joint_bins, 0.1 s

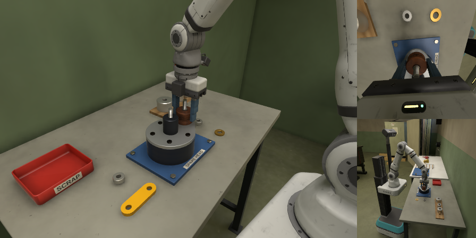R joints 0 17 122 0 41 78, 486 0 107, 1 0 -100, -98 -21 0, 52. Torso joints 462. Base. Camera 73 395 432, 64 -57 -52, -66 -75 2

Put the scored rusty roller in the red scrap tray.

128 124 126 128 133 128 104 128 128 128 128
